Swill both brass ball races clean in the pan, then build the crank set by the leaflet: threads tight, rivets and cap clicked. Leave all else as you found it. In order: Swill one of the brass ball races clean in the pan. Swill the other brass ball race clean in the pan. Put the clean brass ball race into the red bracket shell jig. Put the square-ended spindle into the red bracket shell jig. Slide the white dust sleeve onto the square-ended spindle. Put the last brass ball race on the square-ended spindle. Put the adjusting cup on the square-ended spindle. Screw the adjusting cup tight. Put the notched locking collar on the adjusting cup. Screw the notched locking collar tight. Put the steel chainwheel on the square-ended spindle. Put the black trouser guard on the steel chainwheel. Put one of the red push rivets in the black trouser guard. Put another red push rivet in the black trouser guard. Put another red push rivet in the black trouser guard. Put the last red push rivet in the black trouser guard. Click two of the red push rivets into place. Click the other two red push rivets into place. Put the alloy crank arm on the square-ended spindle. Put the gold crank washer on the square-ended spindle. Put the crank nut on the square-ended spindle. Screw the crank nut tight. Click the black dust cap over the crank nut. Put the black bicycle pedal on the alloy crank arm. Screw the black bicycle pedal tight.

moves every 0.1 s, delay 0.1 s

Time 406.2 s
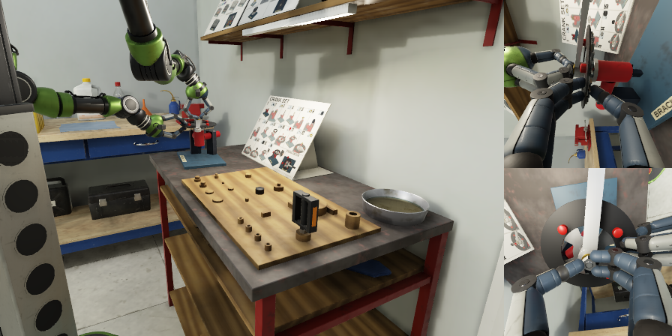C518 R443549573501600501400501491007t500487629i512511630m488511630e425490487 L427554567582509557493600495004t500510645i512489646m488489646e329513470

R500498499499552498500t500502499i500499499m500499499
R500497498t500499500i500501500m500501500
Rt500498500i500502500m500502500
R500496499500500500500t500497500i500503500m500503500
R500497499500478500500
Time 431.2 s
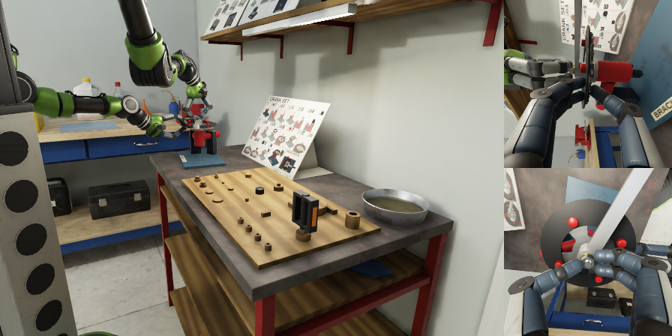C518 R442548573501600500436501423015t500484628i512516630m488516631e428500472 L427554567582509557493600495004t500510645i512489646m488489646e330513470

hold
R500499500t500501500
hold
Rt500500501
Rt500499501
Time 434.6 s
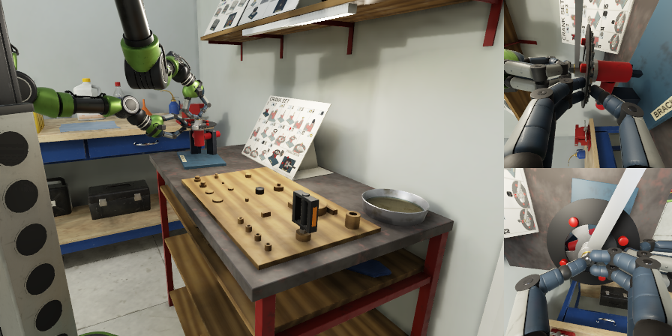C518 R442547573512599507413514452004t500489630i512511631m488509632e423498475 L427555567582509557493600495004t500510645i512489646m488489646e329513470

R498499499500524500500t500517488i500487492m500487491
R498499499500525500500t500518486i500486491m500486490
R499499500500525500500
R498499500500525500500
R499499499500524500500i500486492
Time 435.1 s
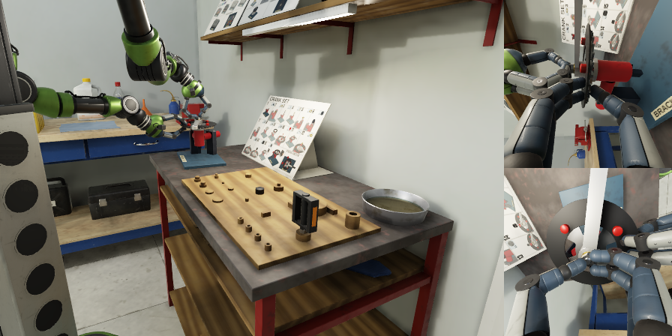C518 R442547573514599502402514484004t500489630i512511631m488509631e422492483 L427555567582509557493600495004t500510645i512489646m488489646e329513470

R499499499500517500500
hold
hold
hold
R499499499500501501500
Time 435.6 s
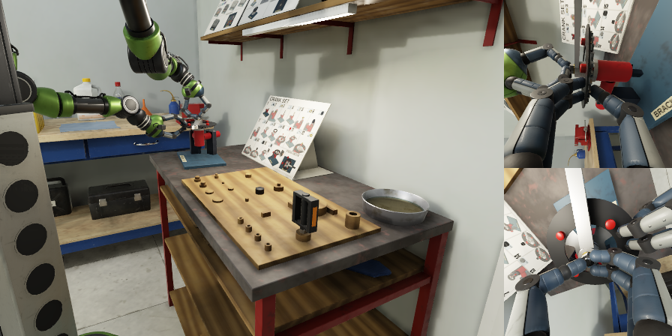C518 R442547573514599500401514502004t500489630i512511631m488509631e422489487 L427554567582509557493600495004t500510645i512489646m488489646e329513470

hold
hold
hold
hold
R498499499500508500500
R498499499500515500500
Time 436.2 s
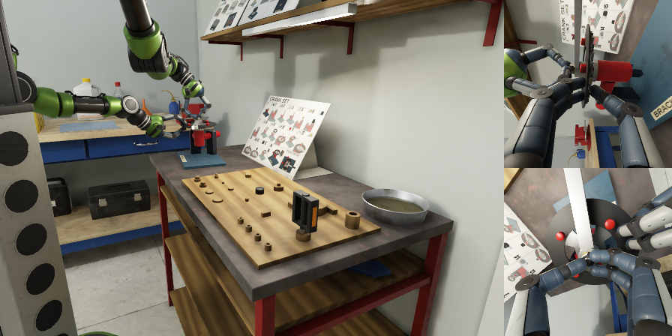C518 R442547573514599499401514503004t500489630i512511631m488509631e422488488 L427554567582509557493600495004t500510645i512489646m488489646e329513470

R498499500500522500500
R499499500500524500500
R499499500500525500500
R499499500501524500500
R499499499501518501500
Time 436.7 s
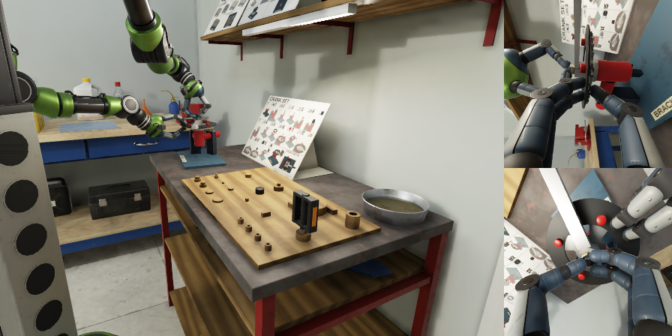C518 R442547574513599495406514531004t500489630i512511631m488509631e422478497 L427554567582509557493600495004t500510645i512489646m488489646e329513470

hold
hold
hold
R499499499500501500500
hold
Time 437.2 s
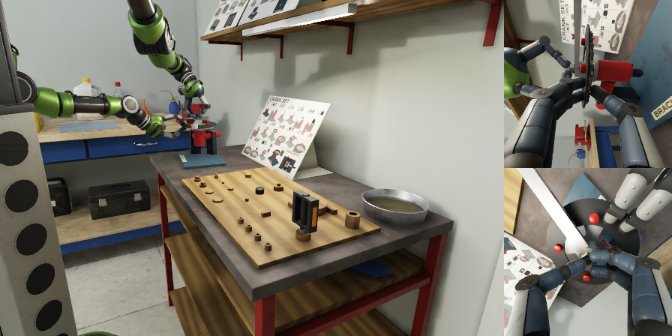C518 R442547574512599494410514542004t500489630i512511631m488509631e422475500 L427554567582509557493600495004t500510645i512489646m488489646e329513470

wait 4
R500499498500500500500
hold
hold
hold
R500499498500500500500
hold
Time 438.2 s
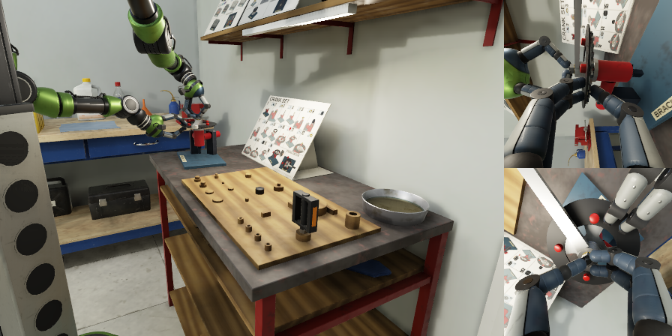C518 R442547574513599493410515542004t500489630i512511631m488509631e422475500 L427554567582508557493600495004t500510645i512489646m488489646e329513470

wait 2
Rt500514490i500489494m500489493
Rt500505497i500496498m500496498
Rt500499500i500501500m500501500
Rt500498500i500502500m500502500
Rt500496500i500504500m500504500
Rt500495500i500505500m500505500
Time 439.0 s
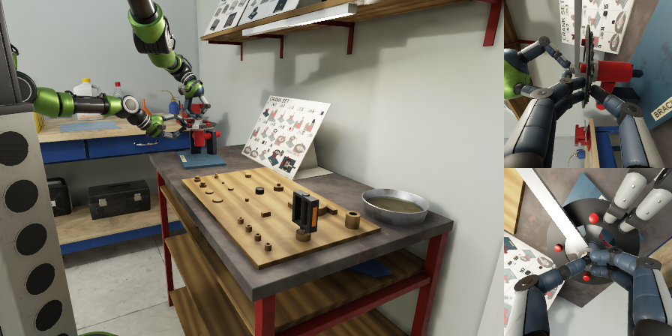C518 R442547574513599493410515542007t500487630i512512631m488511631e422475500 L427554567582509557493600495004t500510645i512489646m488489646e329513470

Rt500495500m500506500
hold
Rm500502499
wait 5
R501498498
R501498498501501501500
hold
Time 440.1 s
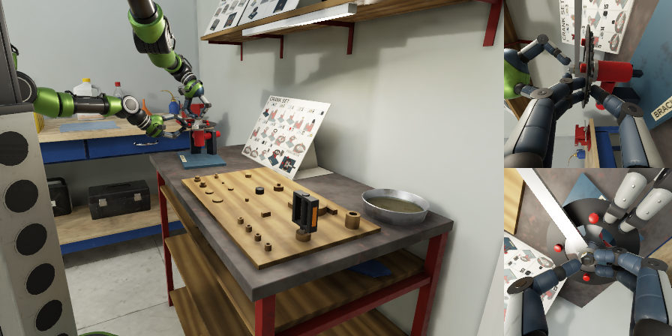C518 R443547574513599493410515542017t500482630i512516631m488516630e423475500 L427554567582509557493600495004t500510645i512489646m488489646e329513470

hold
R500498498500500500500
hold
Lt500489496
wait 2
R499500498500481500500t500501500i500499500m500499500
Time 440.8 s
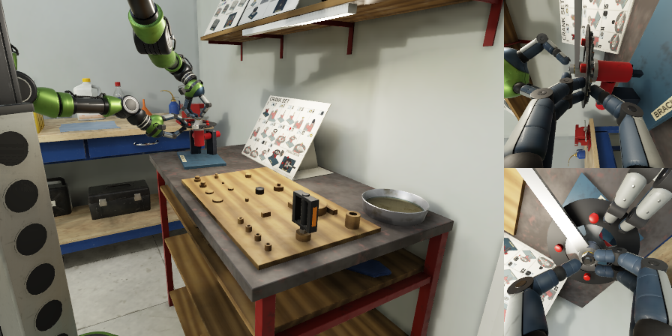C518 R443547574512599494411514543017t500482630i512516631m488516630e423475500 L427554567582509557493600495004t500510646i512489646m488489646e329513470

R499500497501462500500
R499500496501445500500
R500499495501439499500
R500498496501437499500
R501499497501438499500t500504500i500497500m500497500
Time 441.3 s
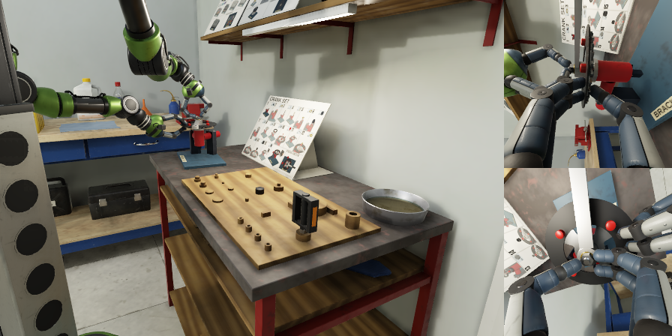C518 R442547573513599503403513478015t500483630i512515631m488515630e422494481 L427554567582509556493600495004t500510646i512489646m488489646e329513470

R501498498501454499500t500505500i500495500m500495500
R501498499501473499500t500505500i500495500
Rt500505500i500495500m500495500
Rt500505500i500495500m500495500
Rt500505500i500495500m500495500
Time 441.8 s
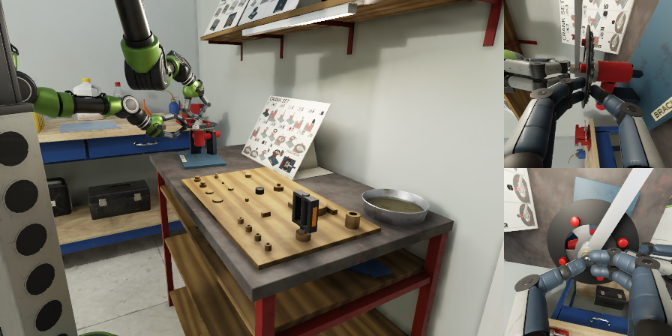C518 R442547573511599508421514441001t500490630i512509631m488509630e424500472 L427554567582509557493600495004t500510646i512489646m488489646e330513470

Rt500500499i500495500m500495500
Rt500503498i500499499m500499499
hold
Rt500505498i500499499m500499499
Ri500498499
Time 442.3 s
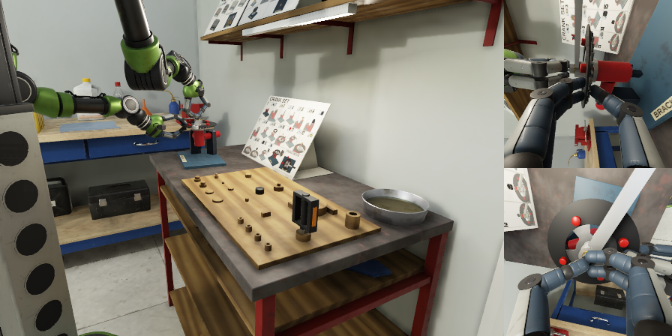C518 R443547573511599508421514441000t500493628i512506630m488506630e424501472 L427554567582509557493600495004t500510646i512489646m488489646e329513470

Rt500504498m500498499
Rt500504498i500498499m500498499
R499500498500502500500t500505498i500498499m500498499
R497500497500506500500t500505497i500497499m500498499
R497500497500510500500t500506497m500497499
R497501497500513500500t500506496i500497498
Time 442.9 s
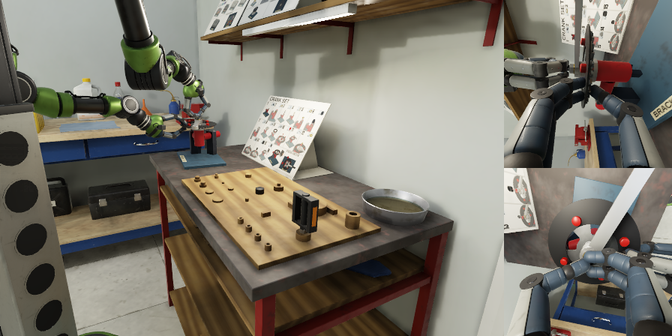C518 R443547573511599508418514445000t500494629i512503629m488504629e424500473 L427555567582509557493600495004t500510646i512489646m488489646e329513470

R497501497500512500500t500507495i500497498m500497498
Rt500508495i500496498m500497498
Rm500496498
Rt500509495 Lt500489495
Rt500509494i500496498m500496498 Li500507497
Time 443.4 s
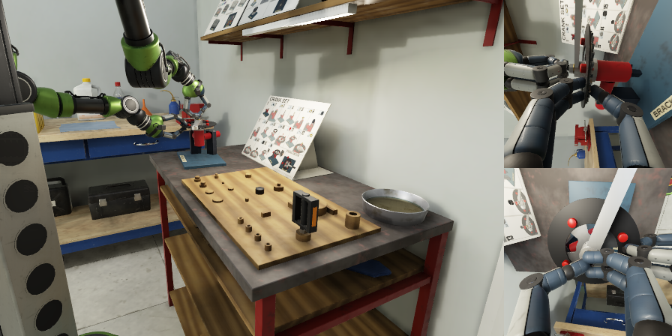C518 R443547573512599507412514454000t500494628i512501629m488502628e423499475 L427555567582509557493600495004t500510645i512489646m488489646e329513470

Rt500510494
hold
Rt500506496i500500499m500500499
Rt500497499i500508501m500508501
Rt500490501i500513502m500513502
Rt500489501i500513502m500513502
Rt500490501
Rt500494501
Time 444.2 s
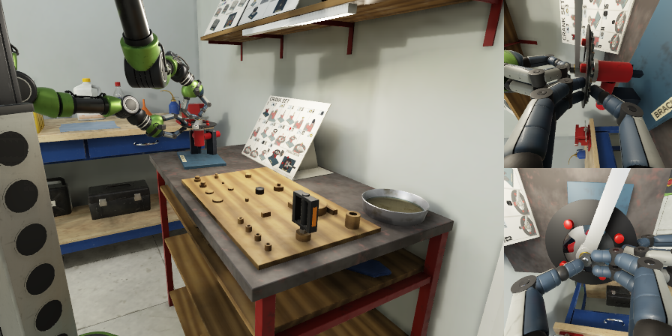C518 R442547573512599507412514454015t500483629i512515631m488515630e423499474 L427554567582508557493600495004t500510645i512489646m488489646e330513470

Rt500499500
Rt500501500
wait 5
R500499500
hold
hold
hold
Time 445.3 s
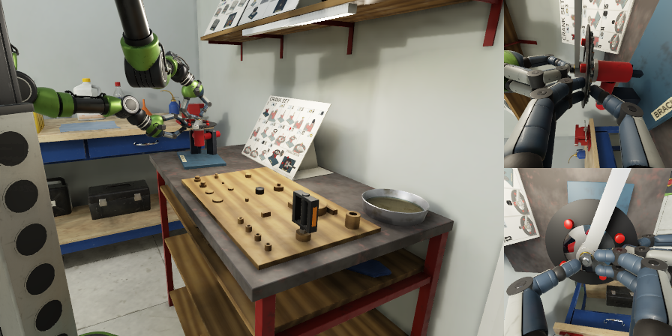C518 R442547573512599506412514454017t500482629i512516631m488517631e423499475 L427554567582509557493600495004t500510645i512489646m488489646e330513470

R501499499500492500500i500499500
R502500499500484500500t500503499i500497499m500498499
R502500499500484500500t500503500i500496500m500497500
Rt500504500i500495500m500495500
Rt500504500i500495500
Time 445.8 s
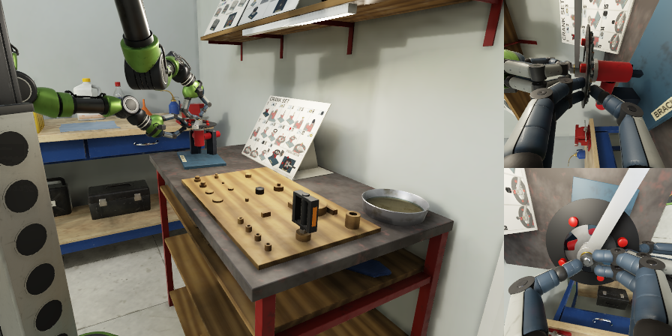C518 R442547573511599508420514442011t500485629i512513631m488514630e424500472 L427554567582509557493600495004t500510645i512489646m488489646e330513470

Rt500504500i500495500m500495500
Rt500504500i500495500m500495500
Rt500504501i500495500m500495500
Rt500502499i500498499m500498499
Rt500509493i500493495m500493495
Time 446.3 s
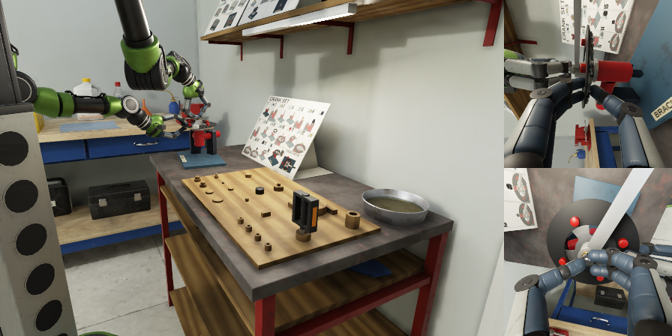C518 R442547573511599508420514441004t500488630i512509632m488510631e424501472 L427554567582509557493600495004t500510645i512489646m488489646e330513470

Rt500515487i500488491m500489492
Rt500514490i500490493m500490494
Rt500513491i500491494m500491495
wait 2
R499499498500504500500
R498499498500508500500
R498499498500512500500i500490494
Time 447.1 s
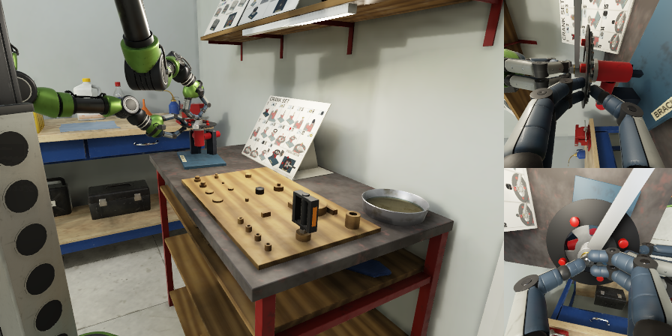C518 R442547573511599508419514442004t500488629i512509631m488510631e424500472 L427554567582509557493600495004t500510645i512489646m488489646e330513470

R498499499500513500500t500515489i500489493m500489493
R498499499500510500500t500516488i500487492m500488493
Rt500517487m500487492
hold
hold
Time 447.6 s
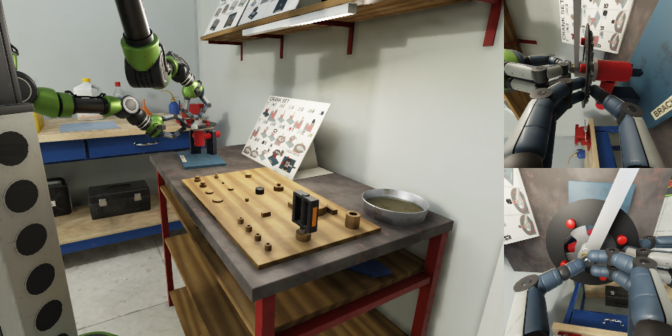C518 R442547573512599506413514453004t500488629i512508631m488510631e423499475 L427555567582509557493600495004t500510645i512489646m488489646e329513470

hold
R499499499500505500500
R498499499500510500500
R498499499500514500500
R498499500500515500500
R498499499500512500500
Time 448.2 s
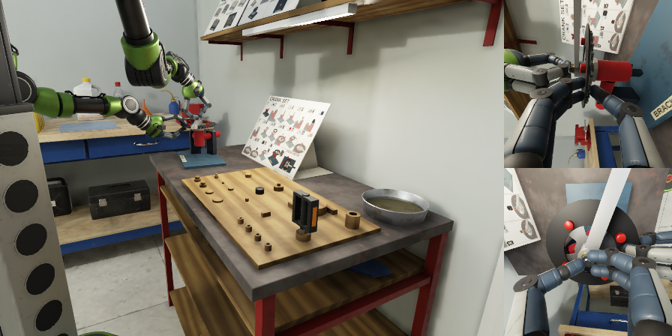C518 R442547573513599505408514462004t500488629i512507631m488510631e423497477 L427555567582509557493600495004t500510645i512489646m488489646e329513470

hold
hold
hold
hold
R498499499500505500500
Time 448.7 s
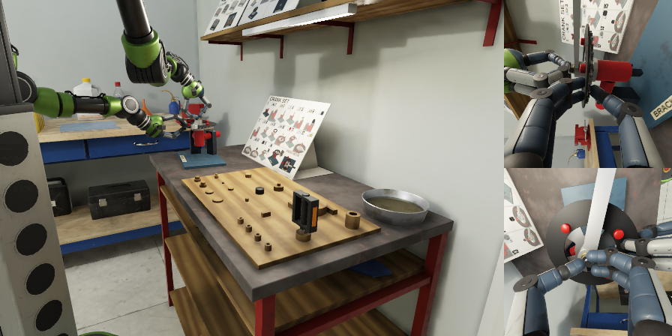C518 R442547573513599504406514469004t500488629i512507631m488511631e422496479 L427555567582509557493600495004t500510645i512489646m488489646e329513470

R498499500500510500500
R498499500500514500500
R498499500500515500500
R498499499500511500500t500518486i500491494m500485491
hold
